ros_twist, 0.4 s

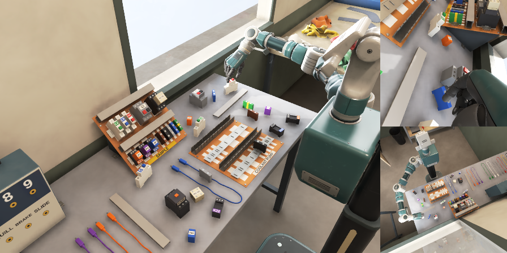R 635 -358 104, 16 -1 -99, 13 99 1, 35, tips 15 13 124, 15 81 125, 6 44 75, -10 40 66, -22 39 59. Base. Camera -50 722 883, 51 -56 -65, -75 -66 -3

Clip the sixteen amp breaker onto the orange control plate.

twist: {linear: {x: 0.052, y: -0.041, z: 0.000}, angular: {x: 0.01, y: -0.02, z: -0.28}}
gripper: {position: 0.035}
thumb: {thumb_x: 0.000, thumb_y: 0.000, thumb_z: 0.000}
index: {index_x: 0.000, index_y: 0.000, index_z: 0.000}
middle: {middle_x: 0.000, middle_y: 0.000, middle_z: 0.000}
ring: {ring_x: 0.000, ring_y: 0.000, ring_z: 0.000}
little: {little_x: 0.000, little_y: 0.000, little_z: 0.000}
cmd_vel: {linear: {x: 0.000, y: 0.000}, angular: {z: 0.000}}
